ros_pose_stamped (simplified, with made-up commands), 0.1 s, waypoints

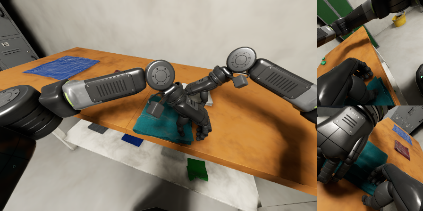R 496 -217 898, -11 -1 -99, 39 92 -5, 40, tips 15 19 125, 21 74 126, 4 74 125, -12 74 121, -27 77 109. L 376 -165 900, -9 -7 -99, 41 91 -10, 36, tips 15 -22 125, 21 -72 125, 4 -73 125, -13 -73 121, -27 -74 110. Head -10 30. Camera 204 -17 1212, 71 -15 -69, -16 -99 4
right_pose: {position: {x: 0.4958, y: -0.2172, z: 0.8984}, orientation: {x: -0.200, y: -0.978, z: 0.014, w: 0.052}}
right_gripper: {position: 0.0396}
right_thumb: {thumb_x: 0.0149, thumb_y: 0.0195, thumb_z: 0.1246}
right_index: {index_x: 0.0209, index_y: 0.0744, index_z: 0.1255}
right_middle: {middle_x: 0.0040, middle_y: 0.0739, middle_z: 0.1250}
right_ring: {ring_x: -0.0123, ring_y: 0.0744, ring_z: 0.1212}
right_little: {little_x: -0.0273, little_y: 0.0766, little_z: 0.1093}
left_pose: {position: {x: 0.3763, y: -0.1655, z: 0.8997}, orientation: {x: -0.210, y: -0.976, z: 0.044, w: 0.035}}
left_gripper: {position: 0.0357}
left_thumb: {thumb_x: 0.0151, thumb_y: -0.0217, thumb_z: 0.1247}
left_index: {index_x: 0.0210, index_y: -0.0722, index_z: 0.1253}
left_middle: {middle_x: 0.0037, middle_y: -0.0726, middle_z: 0.1251}
left_ring: {ring_x: -0.0128, ring_y: -0.0726, ring_z: 0.1213}
left_little: {little_x: -0.0270, little_y: -0.0743, little_z: 0.1096}
head: {pan: -0.171, tilt: 0.519}

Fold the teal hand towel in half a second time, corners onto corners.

right_pose: {position: {x: 0.4958, y: -0.2171, z: 0.8984}, orientation: {x: -0.201, y: -0.978, z: 0.018, w: 0.053}}
right_gripper: {position: 0.0399}
right_thumb: {thumb_x: 0.0150, thumb_y: 0.0194, thumb_z: 0.1246}
right_index: {index_x: 0.0209, index_y: 0.0745, index_z: 0.1255}
right_middle: {middle_x: 0.0038, middle_y: 0.0742, middle_z: 0.1250}
right_ring: {ring_x: -0.0123, ring_y: 0.0746, ring_z: 0.1212}
right_little: {little_x: -0.0272, little_y: 0.0765, little_z: 0.1092}
left_pose: {position: {x: 0.3760, y: -0.1656, z: 0.8993}, orientation: {x: -0.210, y: -0.976, z: 0.045, w: 0.036}}
left_gripper: {position: 0.0356}
left_thumb: {thumb_x: 0.0158, thumb_y: -0.0207, thumb_z: 0.1249}
left_index: {index_x: 0.0209, index_y: -0.0724, index_z: 0.1252}
left_middle: {middle_x: 0.0040, middle_y: -0.0726, middle_z: 0.1247}
left_ring: {ring_x: -0.0126, ring_y: -0.0717, ring_z: 0.1221}
left_little: {little_x: -0.0270, little_y: -0.0744, little_z: 0.1096}
head: {pan: -0.173, tilt: 0.519}
